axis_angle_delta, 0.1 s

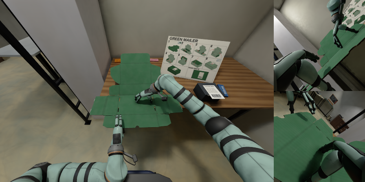R 553 -48 793, 1 2 -100, 9 100 2, 81, tips 13 -11 103, 18 88 105, 4 90 104. L 397 88 793, 73 9 -67, -67 -8 -74, 81, tips 13 10 103, 18 -89 104, 4 -89 105. Base. Head 0 34. Camera 199 0 1279, 68 0 -73, 0 -100 0

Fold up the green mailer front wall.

right position: -0.2 -0.1 -0.7; rotation: -0.82 0.38 0.42 1.5; thumb: 0.0 0.1 0.0; index: 0.0 0.1 0.0; middle: 0.4 -0.2 0.1
left position: 0.2 0.0 -0.3; rotation: -0.39 -0.53 -0.75 0.2; thumb: 0.0 0.0 0.0; index: 0.0 0.0 0.0; middle: 0.0 0.0 0.0
base: 0.0 0.0 0.0
